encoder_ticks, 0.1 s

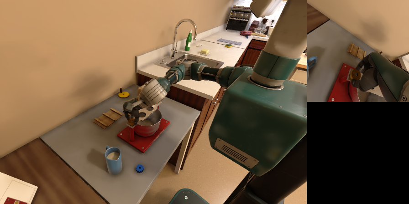R joints 79 12 -89 117 42 -101 99, 440 114 153, 1 1 -100, 100 0 1, 16, tips 14 24 125, 17 66 124, 6 44 71, -10 42 61, -22 41 56. Torso joints 677. Base. Camera 49 450 627, 51 -63 -58, -75 -66 7
2941,2186,1035,3377,2525,897,3179,16,14,24,125,17,66,124,6,44,71,-10,42,61,-22,41,56,677,0,0,2048

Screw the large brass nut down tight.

2941,2185,1036,3376,2525,896,3179,1,19,32,122,16,61,122,6,44,71,-10,42,61,-21,41,55,677,0,0,2048
